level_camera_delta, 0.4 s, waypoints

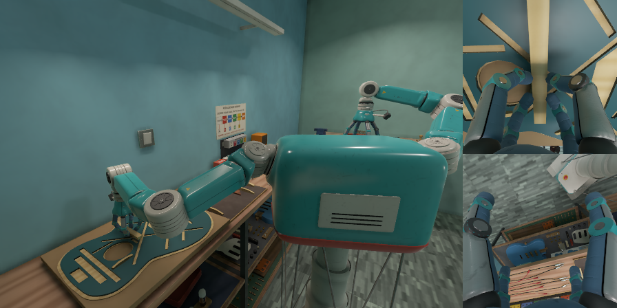R 592 210 958, 0 100 0, -99 0 14, 126, tips 0 -73 123, 72 0 123, 0 72 123, -72 0 123. L -382 476 672, 0 100 0, -17 0 99, 26, tips 0 19 124, 21 0 124, 0 -21 123, -20 0 123. Base. Camera 556, 0 28 96, 100 2 0

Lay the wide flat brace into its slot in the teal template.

R500500500 L467510408499499500485t500495498i494500498m500504499r503500499 B500500500
